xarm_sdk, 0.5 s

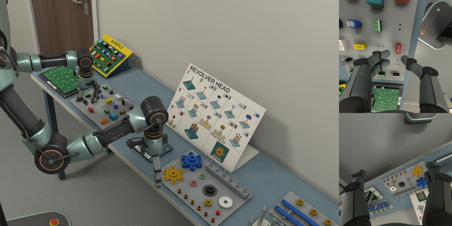R 509 -359 243, 0 0 -100, 0 100 0, 126, tips 0 -75 146, 12 74 147, -12 74 147. L 397 273 56, 4 2 -100, -90 -43 -4, 23, tips 0 21 145, 12 -19 147, -12 -20 146. Base. Camera 229 -1244 1245, 27 72 -64, 95 -30 6
right.set_servo_cartesian([508.9, -358.6, 243.3, 179.9, -0.1, -180.0])
right.set_gripper_position(850)
right.move_thumb(0.0, -74.9, 145.6)
right.move_index(11.5, 73.6, 146.7)
right.move_middle(-11.5, 73.6, 146.7)
left.set_servo_cartesian([396.8, 273.0, 56.3, -177.7, -0.1, -64.3])
left.set_gripper_position(156)
left.move_thumb(0.0, 20.6, 145.4)
left.move_index(11.5, -19.5, 146.9)
left.move_middle(-11.5, -19.7, 146.5)
base.move(0.0, 0.0, 0.0)

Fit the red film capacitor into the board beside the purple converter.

right.set_servo_cartesian([509.2, -358.4, 243.1, 180.0, -0.1, -180.0])
left.set_servo_cartesian([396.6, 259.1, 48.1, -177.8, -0.1, -64.4])
left.set_gripper_position(155)
left.move_index(11.5, -19.3, 147.0)
left.move_middle(-11.5, -20.0, 146.4)
base.move(-0.1, -0.1, 0.0)
